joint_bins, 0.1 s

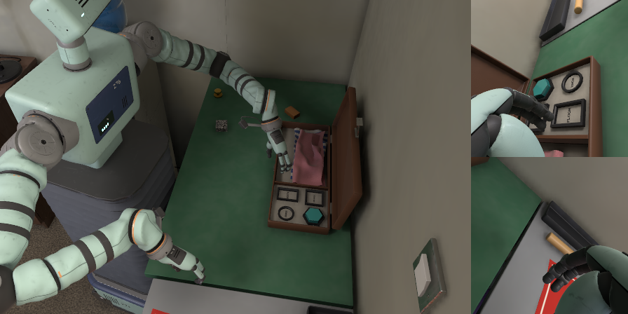R joints 50 80 -66 134 54 -77 104, 414 -259 122, 0 0 -100, 100 -3 0, 44, tips 13 11 104, 18 68 105, 3 68 105. L joints 36 47 -32 104 73 -75 28, 509 183 100, 1 0 -100, -80 60 -1, 62, tips 13 -2 104, 18 -77 106, 3 -77 105. Torso joints 269. Base. Camera 689 -607 1025, -25 62 -75, 93 36 -2

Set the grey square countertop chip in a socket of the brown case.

128 128 128 128 128 128 128 140 128 128 128 128 128 128 128 128 128 116 140 133 140 136 134 117 198 128 128 128 128 128 128 128 128 128 128 128 128 128
